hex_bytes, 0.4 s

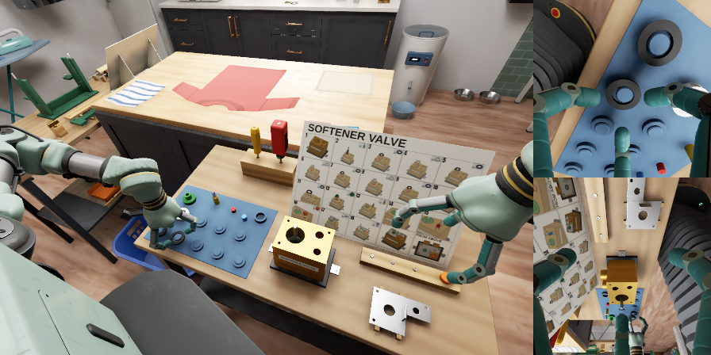R 256 408 225, -26 96 11, -78 -14 -61, 110, tips 0 -63 147, 55 31 147, -55 31 147. L -311 618 388, 0 100 0, -60 0 80, 51, tips 0 34 134, 29 -17 135, -29 -17 135. Base. Camera 651, -6 72 69, 100 8 0

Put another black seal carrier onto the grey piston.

8008008008008008003A6800800800800800800800800800815806916800800800A3A800800800800800800800800800800800800
